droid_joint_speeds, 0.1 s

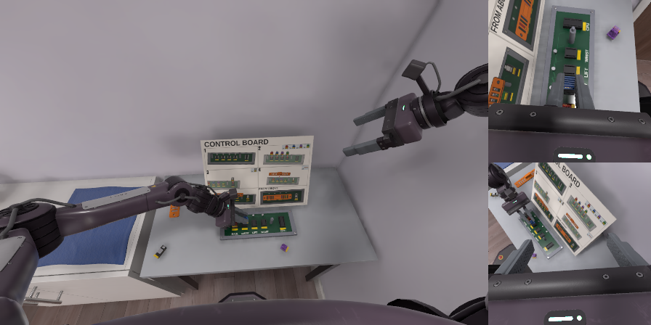R joints 152 -1 130 116 74 24 -57, 466 -298 430, 39 52 -76, 83 -56 4, 110. L joints 55 37 -91 92 -36 1 -137, 424 -23 76, 0 -67 -74, -100 0 0, 15. Torso joints 840. Base. Camera 133 -5 746, 64 -4 -77, -6 -100 0

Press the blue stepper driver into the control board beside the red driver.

[0.00, 0.00, 0.00, 0.00, 0.00, 0.00, 0.00, 0.00, -0.05, -0.04, -0.03, -0.11, 0.06, 0.03, -0.07, 1.00, 0.000, 0.000, 0.000, 0.00]
